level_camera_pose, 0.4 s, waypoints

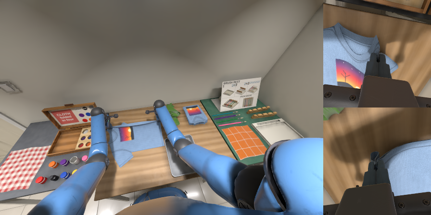R -24 752 540, -3 99 14, 19 14 -97, 5. L -415 752 471, -3 99 14, -19 -14 97, 4. Base. Camera 845, 0 74 68, 100 0 0
R494688385497599514519514403005 L396688368497599514481486597004 B500500500

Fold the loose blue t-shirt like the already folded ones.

R494675386495597523518524405000 L395674368495597523482476595000
